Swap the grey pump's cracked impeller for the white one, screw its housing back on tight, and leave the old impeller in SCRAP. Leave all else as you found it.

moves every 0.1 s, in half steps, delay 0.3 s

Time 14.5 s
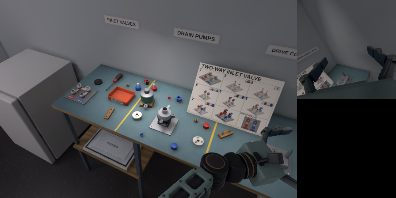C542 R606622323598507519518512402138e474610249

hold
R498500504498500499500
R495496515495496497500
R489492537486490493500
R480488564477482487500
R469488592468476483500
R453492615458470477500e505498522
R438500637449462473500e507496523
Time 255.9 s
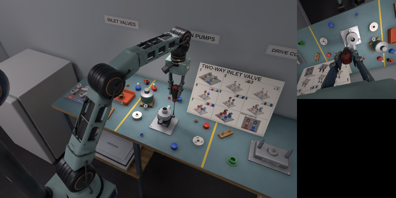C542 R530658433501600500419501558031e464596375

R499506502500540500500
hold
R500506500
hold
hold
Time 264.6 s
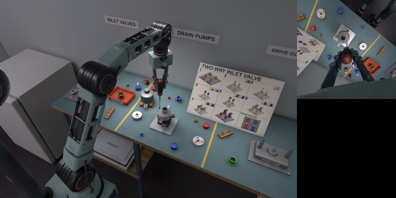C542 R512656443502600500412501453031e459593373

R501500503500388500500
R499500502502390501500
R499498502502390501500
R499498502500392500500
R499500502500412500500
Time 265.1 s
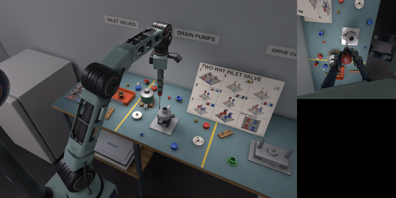C542 R512656444501600500497500400031e462593371

R499500502500436500500
R500502500500466500500
R500504500500488500500
R500510500
R500512500500504500500
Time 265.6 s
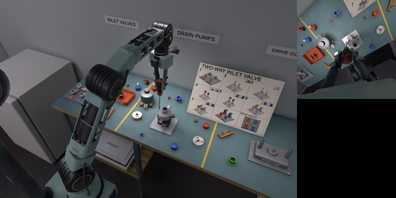C542 R512656444500600501573500432031e465594370

R501508498500524500500
R501504498500548500500
R501504498500578500500
R500504500500600500500
R500504500500612500500
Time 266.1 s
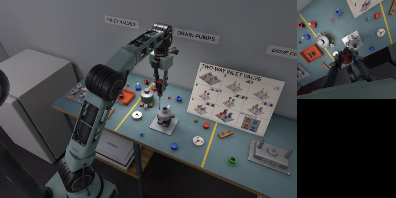C542 R512657444501600501572500431031e465594370

R500504500500614500500
R499504497500614500500
R499504497500614500500
R498504499500614500500
R498504499499614502500
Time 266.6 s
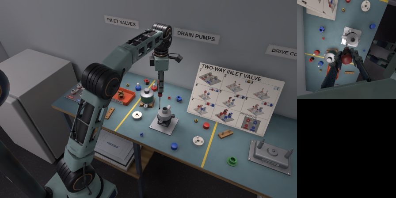C542 R512657443501600501492501400031e462593371

R498504499499616502500
R497504501500612500500
R497504501498614499500
R497504501500614500500
R497504501500614500500
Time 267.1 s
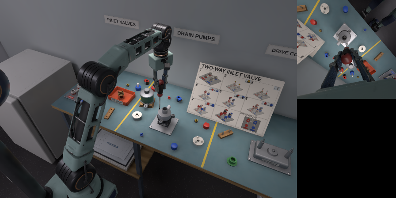C542 R512657443501600500410501457031e458593373

R497504501500614500500
R498504504499616502500
R499504502499612502500
R499504502500614500500
R498504504500616500500
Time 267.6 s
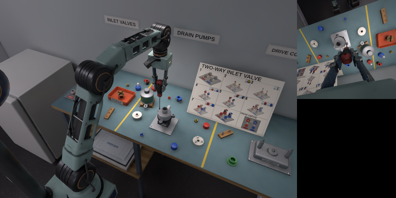C542 R511657443501600499418501557031e455593375

R498504504499614502500
R501504503499614502500
R499504502500612500500
R499504502500612500500
R501504503499612502500
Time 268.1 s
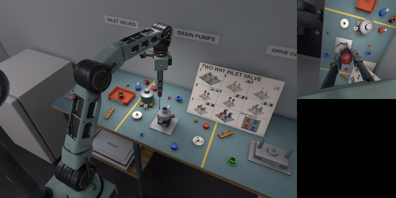C542 R511657444500600500508500600031e453594379

R501504503499614502500
R501504503499614502500
R500504500500614500500
R502504501500614500500
R502504501499610502500
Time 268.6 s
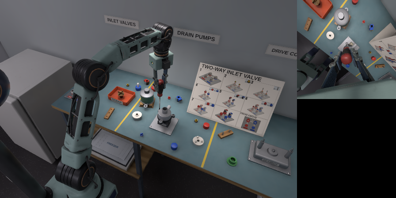C542 R512657444499600501590500543031e451594381

R502504501499592502500
R499504502500566500500
R497504501500536500500
hold
hold
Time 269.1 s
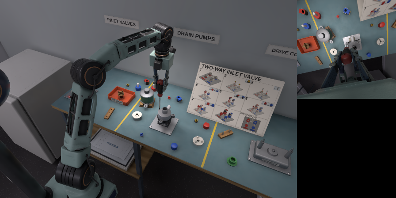C542 R512657444500600502586501449031e448595384

R499496502500494500500
R499490502500482500500
R499488502500466500500
R500494500500450500500
R498500499500424500500
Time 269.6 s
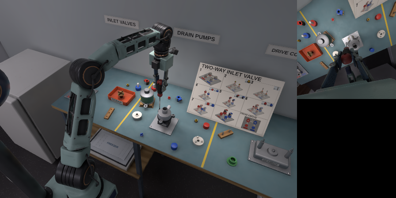C542 R512657444501600501578500438031e447595384

R497500501500402500500
R498498499500392500500
R498498499500390500500
R498500499500390500500
R498500499499388502500
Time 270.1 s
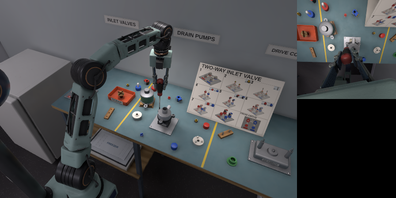C542 R512656444500600501600500491031e449595382

R498500499499388502500
R498500499500390500500
R499500497502388501500
R499500497500388500500
R499500497500390500500
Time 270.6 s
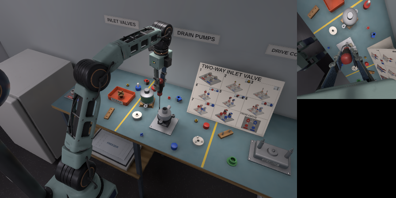C542 R511656444499600499559501581031e453594380

R499498497500390500500
R501498498500388500500
R501500498500388500500
R501500498500388500500
R501498498500390500500
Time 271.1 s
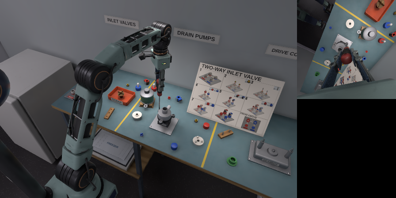C542 R511656443500600499460501592031e455593377

R503500499500392500500
R503500499500388500500
R503500499500388500500
R502500501500388500500
R504500502500390500500
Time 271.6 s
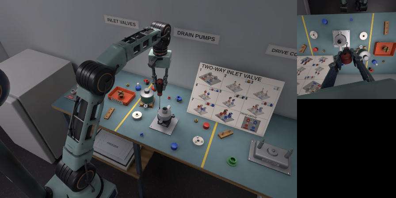C542 R512656443502600499401502513031e457593374

R504500502500388500500
R502500501500388500500
R499500502500388500500
R499500502500388500500
R501498503500388500500
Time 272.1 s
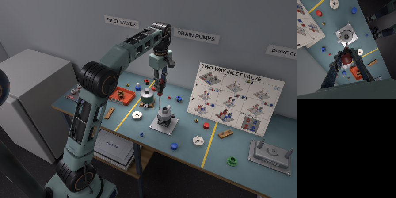C542 R512656443502600500438501421031e460593372

R501498503500390500500
R499500502500392500500
R499500502500412500500
R499500502502438501500
R500502500502466501500
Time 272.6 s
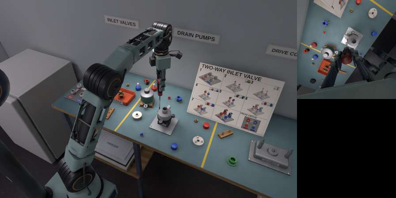C542 R512656444501600501537500407031e463593370

R500504500500488500500
R500508500
R500512500500504500500
R501508498500522500500
R500504500500548500500
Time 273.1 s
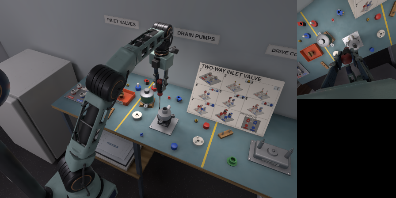C542 R512656444500600502577501436031e465594369

R500504500500578500500
R501504498500602500500
R501504498500612500500
R500504500500612500500
R498504499500614500500
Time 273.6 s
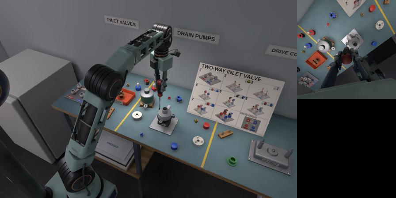C542 R512657444501600501552501414031e464593370

R498504499500616500500
R498504499500614500500
R498504499500614500500
R498504499500616500500
R498504499500614500500
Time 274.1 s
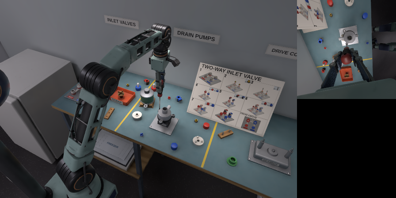C542 R512657443502600501452502412031e460593371

R497504501499616502500
R497504501499614502500
R497504501500614500500
R497504501500616500500
R499504502499614502500
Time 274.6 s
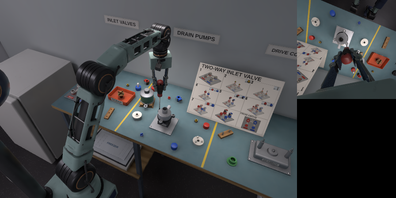C542 R512657443502600499400502498031e457593374

R499504502499614502500
R498504504500614500500
R498504504498614499500
R498504504499616502500
R501504503500614500500
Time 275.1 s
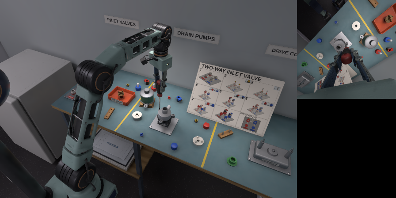C542 R511658443500600499448501585031e455593377

R499504502500614500500
R501504503500612500500
R502504501499614502500
R502504501499614502500
R502504501500614500500
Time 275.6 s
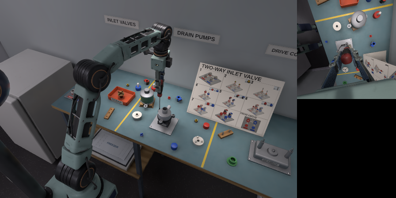C542 R511658444500600500548500588031e453594379

R499504502498616499500
R502504501500614500500
R502504501499610502500e482506518
R502504501500592500500
R499504502498566499500
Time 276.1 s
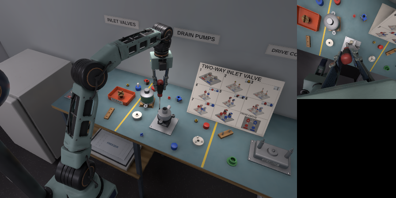C542 R512658444500600501600500503031e450594382

R500504500500536500500
hold
hold
R499504502
hold
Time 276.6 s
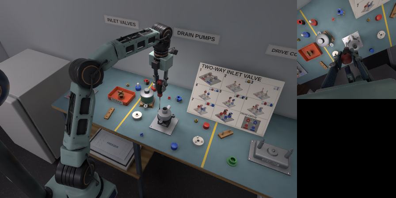C542 R512658444501600502578500437031e446595385

R499496502500494500500
R499490502500484500500
R499488502500466500500
R500494500500448500500
R498500499500422500500
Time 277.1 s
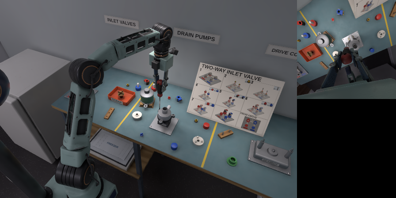C542 R512657444501600502578501438031e446595385

R497500501500402500500
R497500501500392500500
R498500499500390500500
R496498498500388500500
R496498498500390500500
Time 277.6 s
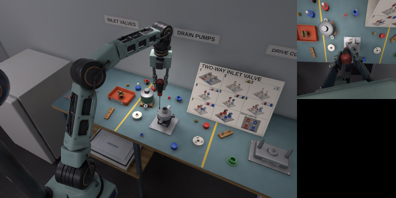C542 R512656444500600501600500492031e449595383

R498500499499390502500
R499500497499390502500
R501500498500388500500
R499498497502388501500
R499500497500390500500
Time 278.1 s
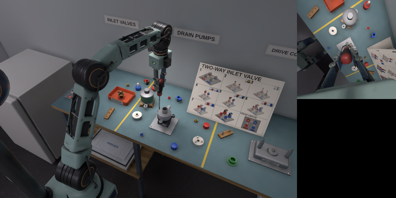C542 R511656444499600500559501581031e452594381

R501500498500390500500
R501498498500388500500
R501498498500386500500
R501500498500390500500
R503500499500390500500
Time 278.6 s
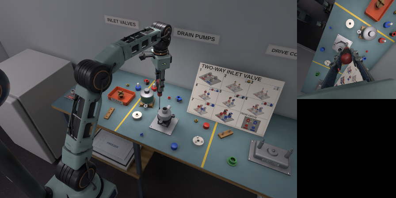C542 R511656443500600499461501592031e454593378

R503500499500390500500
R503500499500390500500
R503500499500390500500
R502500501500390500500
R502500501500388500500
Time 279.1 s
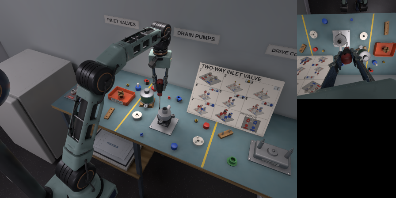C542 R512656443502600499401502512031e457593375

R502500501500388500500
R502498501500390500500
R501500503500388500500
R501500503500390500500
R499500502500388500500
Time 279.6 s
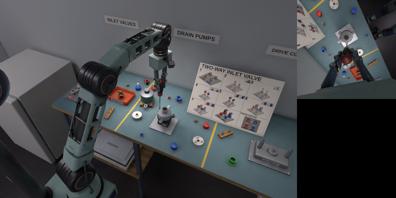C542 R512656443502600500438501421031e459593372

R499498502500388500500
R499498502500392500500
R499500502500414500500
R499500502502436501500
R500502500502464501500
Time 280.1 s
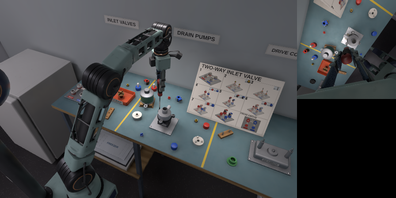C542 R512656444501600501537500407031e463593370

R500504500500488500500
R500508500
R500512500500504500500
R501508498500524500500
R500504500500548500500
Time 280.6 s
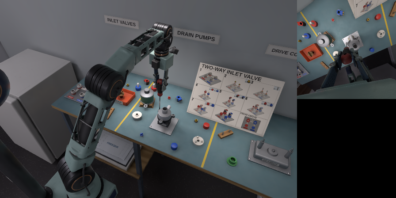C542 R512657444501600502577501436031e465593369

R500504500500578500500
R500504500500602500500
R501504498500612500500
R501504498500614500500
R499504497500614500500
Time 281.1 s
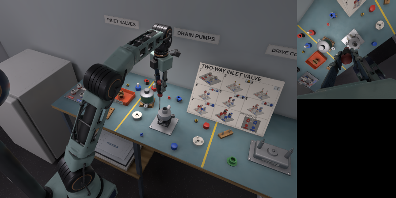C542 R512658444501600502552501414031e463593370

R498504499500614500500
R498504499500616500500
R498504499499614502500
R498504499499616502500
R497504501500616500500
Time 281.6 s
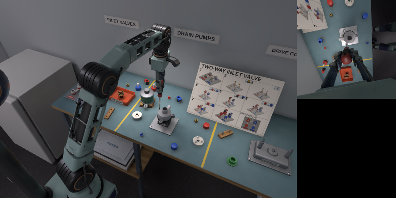C542 R512658443502600501452502412031e460592372

R497504501500612500500
R497504501500614500500
R499504502499614502500
R499504502500614500500
R497504501500614500500
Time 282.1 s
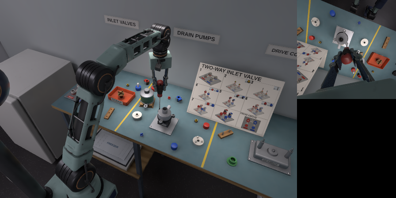C542 R512658443502600499400502497031e457592374

R497504501500614500500
R499504502499614502500
R499504502499612502500
R498504504500614500500
R498504504498614499500
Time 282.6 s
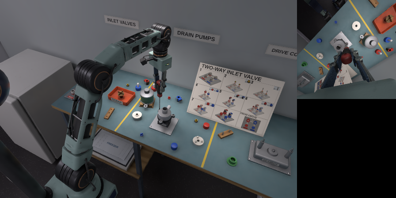C542 R511658443500600499448501586031e454593377

R501504503499616502500
R502504501499616502500
R502504501500614500500
R501504503498614499500
R501506503499614502500
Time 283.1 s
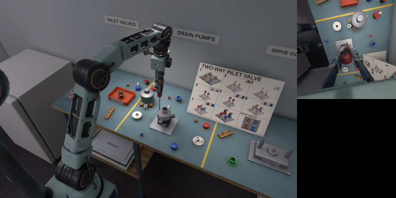C542 R511658444499600500548500588031e452594380

R502506501499614502500
R502506501500614500500
R500506500500612500500
R500504500500590500500
R500504500499566502500
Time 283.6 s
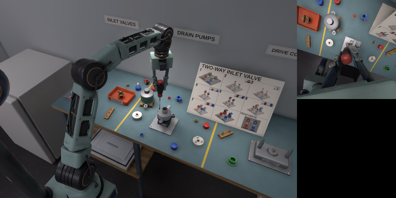C542 R512658444499600502600501503031e449594382

R502504501499536502500
R499504502
hold
R499504502500502500500
hold
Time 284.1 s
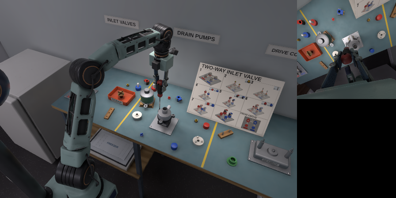C542 R512658444500600502578501437031e447595384

hold
R500496500500492500500
R500490500500482500500
R498490499500466500500
R497494501500448500500
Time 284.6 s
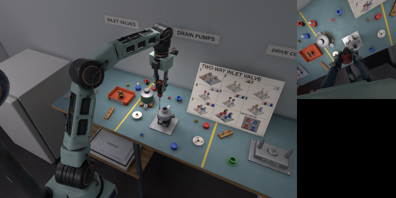C542 R512658444501600502577501436031e447595384

R499498502500424500500
R499500502502402501500
R498500499502392501500
R496498498500390500500
R498498499500390500500
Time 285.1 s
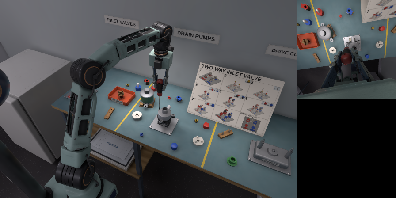C542 R512656444500600501596500472031e448595383

R498500499500388500500
R499500497500388500500
R496500498500388500500
R498500499500388500500
R499500497500390500500
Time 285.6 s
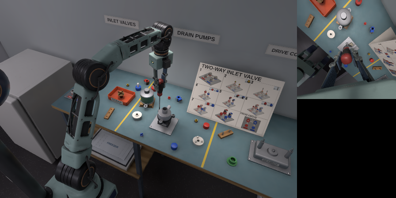C542 R512656444499600500574500567031e452594381

R501498498500388500500
R501498498500388500500
R501500498500390500500
R502500496500390500500
R501500498500388500500
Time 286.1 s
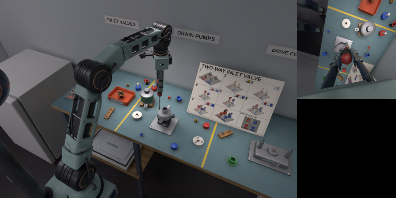C542 R511656443500600499479501598031e454593378

R501500498500390500500
R503500499500390500500
R503500499500390500500
R502500501500390500500
R502498501500388500500
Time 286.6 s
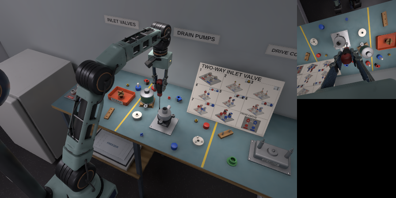C542 R512657443501600499405502533031e456593375

R502498501500386500500
R502500501500390500500
R501500503500388500500
R502500501500390500500
R501500503500390500500
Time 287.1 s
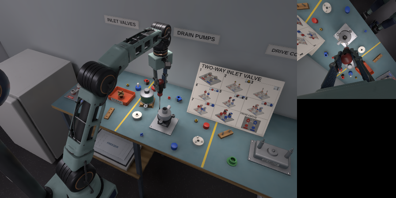C542 R512656443502600500424501435031e459593373

R501500503500388500500
R499500502500388500500
R499498502502392501500
R499498502502412501500
R499500502500438500500
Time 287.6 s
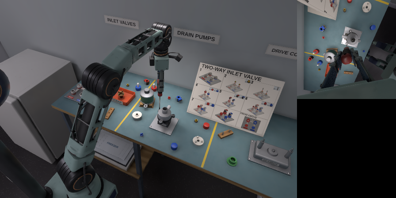C542 R513657444502600501517500401031e462593371

R498502499500466500500
R500506500500488500500
R501510498
R500512500500504500500
R500508500500522500500
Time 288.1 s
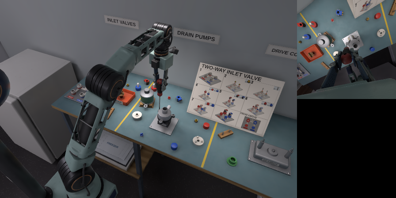C542 R512657444500600502576501435031e465594369

R500506500500546500500
R500506500500574500500
R500506500500596500500
R500506500500608500500
R501506498500608500500
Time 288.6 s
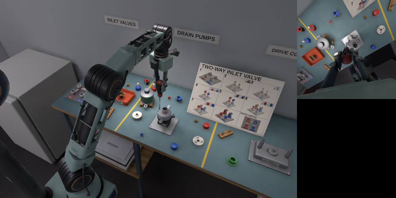C542 R512658444501600502565501424031e464593369

R501506498500610500500
R500506500500610500500
R498506499500610500500
R498506499500610500500
R498506499499608502500
